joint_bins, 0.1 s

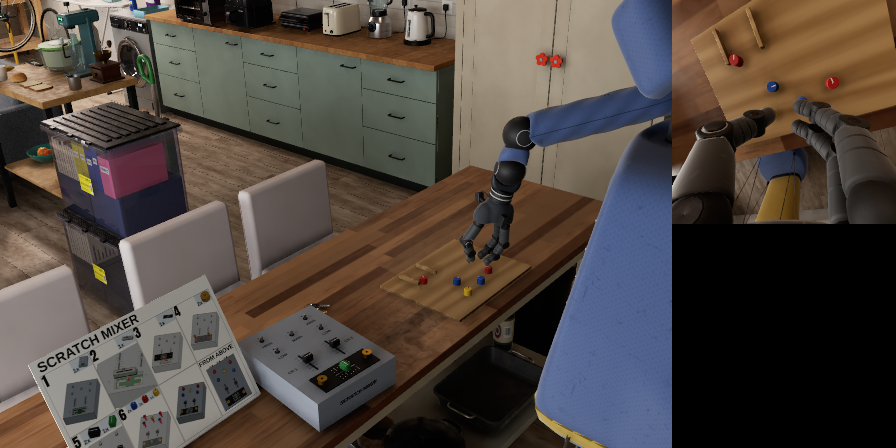R joints 94 74 -109 118 -61 -11 -114, 655 -461 107, 24 11 -97, -41 -89 -20, 21, tips 0 -23 177, 15 21 178, -15 21 178. Torso joints 875. Base. Camera -265 1044 1087, 62 -64 -45, -74 -68 -5

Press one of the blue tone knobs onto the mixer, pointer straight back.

127 120 126 120 120 133 129 36 128 128 128 128 128 128 128 128 128 128 128 128 128
